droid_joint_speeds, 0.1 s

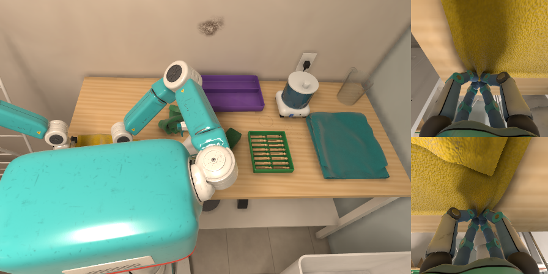R joints 95 14 -111 106 -80 45 63, 245 -1 20, -25 4 -97, -79 -59 18, 3, tips 0 -13 121, 6 0 122, 0 4 125, -5 0 127. L joints 91 47 -121 120 -88 49 28, 278 212 20, -26 4 -96, 56 -81 -19, 2, tips 0 10 121, 10 0 121, 0 -6 125, -3 0 126. Torso joints 556. Base. Camera -244 -152 992, 54 -15 -83, -18 -98 7

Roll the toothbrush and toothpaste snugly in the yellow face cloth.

[-0.01, 0.00, 0.00, -0.01, 0.00, 0.00, -0.01, 1.00, 0.000, 0.000, 0.000, 0.000, 0.000, 0.000, 0.000, 0.000, 0.000, 0.000, 0.000, 0.000, -0.01, 0.00, 0.00, -0.01, 0.01, 0.00, -0.01, 1.00, 0.000, 0.000, 0.000, 0.000, 0.000, 0.000, 0.000, 0.000, 0.000, 0.000, 0.000, 0.000, 0.001, 0.000, 0.000, 0.00]
